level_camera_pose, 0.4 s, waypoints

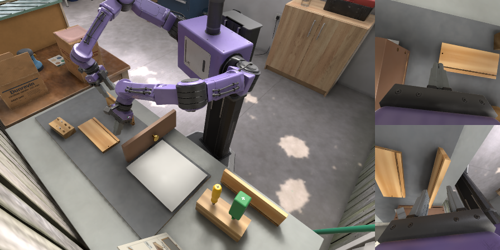R -365 716 867, 37 93 -4, 28 -7 96, 45. L -288 770 650, -30 90 -33, -74 0 67, 0. Base. Camera 1624, 3 74 67, 100 -4 0
R409679467537593496528493596045 L428692413470590467426500567000 B500500500

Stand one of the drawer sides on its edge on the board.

R416678463519596482568501574045 L425696404445559441427499568004
